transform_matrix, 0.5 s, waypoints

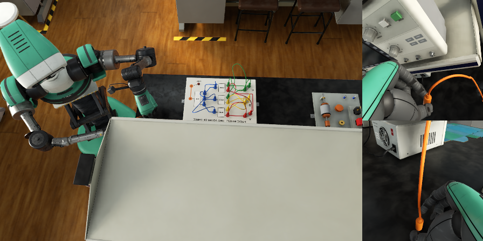R 569 264 45, 7 58 -81, 100 0 9, 18, tips 15 23 124, 15 70 125, 6 44 74, -10 41 66, -21 39 60. L 545 348 348, -1 -1 -100, -100 1 1, 1, tips 15 -35 125, 16 -58 126, 6 -45 63, -10 -43 56, -22 -42 51. Base. Camera 1074 358 1396, -39 10 -92, 43 90 -8
right matrix: -0.050 0.996 0.073 0.569 0.817 -0.001 0.576 0.264 0.574 0.089 -0.814 0.045; gripper: 0.018; thumb: 0.015 0.023 0.124; index: 0.015 0.070 0.125; middle: 0.006 0.044 0.074; ring: -0.010 0.041 0.066; little: -0.021 0.039 0.060
left matrix: -0.009 -1.000 -0.005 0.545 -1.000 0.009 -0.010 0.348 0.010 0.005 -1.000 0.348; gripper: 0.001; thumb: 0.015 -0.035 0.125; index: 0.016 -0.058 0.126; middle: 0.006 -0.045 0.063; ring: -0.010 -0.043 0.056; little: -0.022 -0.042 0.051
base: 0.000 0.000 0.000

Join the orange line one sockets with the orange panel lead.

right matrix: -0.050 0.996 0.073 0.567 0.817 -0.001 0.576 0.262 0.574 0.089 -0.814 0.045; gripper: 0.006; thumb: 0.015 0.031 0.124; index: 0.015 0.061 0.126; middle: 0.006 0.044 0.075; little: -0.021 0.039 0.059
left matrix: -0.009 -1.000 -0.006 0.545 -1.000 0.009 -0.010 0.348 0.010 0.006 -1.000 0.348; gripper: 0.000; thumb: 0.016 -0.044 0.121; index: 0.017 -0.050 0.124; little: -0.021 -0.042 0.052
